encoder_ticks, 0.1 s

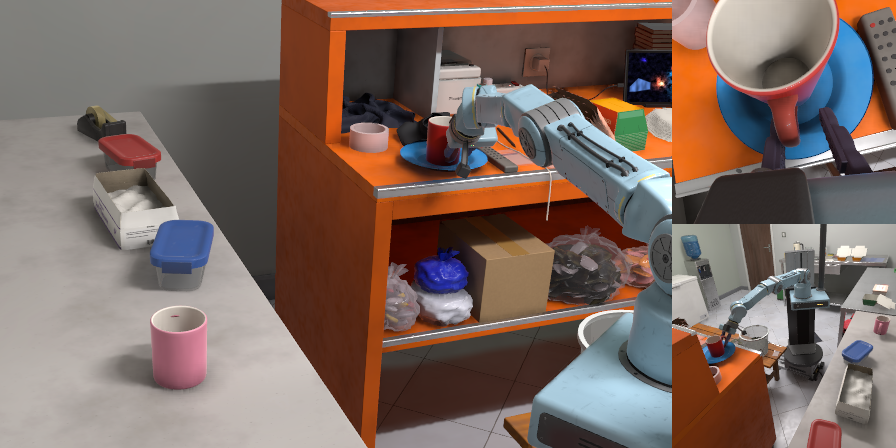R joints 32 79 -20 27 15 37 -17, 752 -509 940, 54 -42 -73, -61 -79 0, 36. Torso joints 575. Base. Camera -235 1225 1601, 55 -74 -39, -79 -61 5
2413,2948,1825,2360,2222,2469,1860,36,575,0,0,2048

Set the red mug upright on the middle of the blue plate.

2404,2921,1834,2412,2229,2442,1856,42,576,0,0,2048
